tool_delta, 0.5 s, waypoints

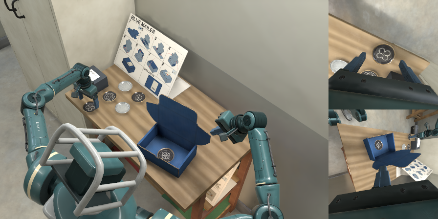R 186 1045 775, -50 78 37, -64 -62 45, 0. L -372 1293 1144, 0 100 0, -82 0 57, 94. Base. Camera 1340, 0 76 65, 100 0 0

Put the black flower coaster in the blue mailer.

R500500500500500500501 L502500533500500500500
